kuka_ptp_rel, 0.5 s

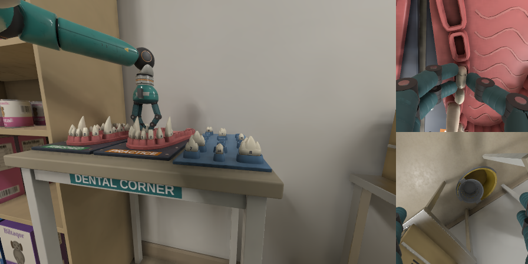R joints 142 58 -79 102 121 -98 -13, 433 -72 196, 0 0 -100, 0 100 0, 126, tips 0 -75 146, 12 74 147, -12 74 147. L joints 123 125 -99 106 -77 86 -45, 363 543 34, 0 -1 -100, 63 -77 0, 7, tips 0 12 146, 12 -12 147, -12 -13 146. Torso joints 377. Base. Head 46 8. Camera 159 66 88, 69 71 -14, 72 -70 0

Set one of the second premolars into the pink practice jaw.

L: PTP_REL {A1 -0.08, A2 0.07, A3 0.27, A4 0.07, A5 0.07, A6 0.17, A7 0.04}
L: GRIP(16.4)
L: SET_thumb({thumb_x 0.0, thumb_y 8.6, thumb_z 0.7})
L: SET_index({index_x 0.0, index_y -7.6, index_z 0.9})
L: SET_middle({middle_x 0.0, middle_y -7.4, middle_z 0.7})
